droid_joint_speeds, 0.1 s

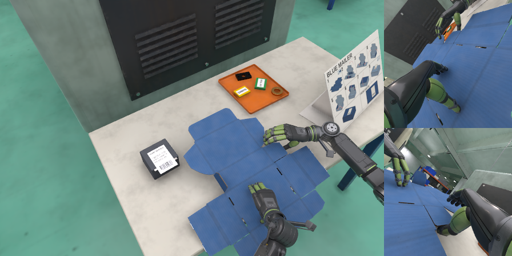R joints 45 24 -15 57 110 -64 -79, 639 -160 57, 36 67 -64, 30 57 77, 75, tips 15 2 124, 21 92 126, 4 92 125, -12 92 122, -27 93 108. L joints 42 26 -55 119 16 -76 32, 488 25 20, 33 -1 -94, -81 51 -29, 96, tips 14 13 123, 21 -104 125, 3 -109 126, -13 -107 122, -28 -105 102. Torso joints 313. Base. Camera 223 414 989, 56 -29 -77, -52 -85 -6

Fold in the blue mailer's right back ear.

[0.06, -0.01, -0.05, -0.04, -0.03, -0.03, 0.04, 0.22, 0.000, 0.000, 0.000, 0.000, 0.000, 0.000, 0.000, 0.000, 0.000, 0.000, 0.000, 0.000, 0.000, 0.000, 0.000, 0.24, -0.14, 0.16, -0.33, 0.77, -0.31, -0.13, 0.00, 0.000, 0.000, 0.000, 0.000, 0.000, 0.000, 0.006, 0.010, -0.002, 0.000, 0.000, 0.000, 0.000, 0.000, 0.000, 0.000, 0.000, 0.000, 0.00]
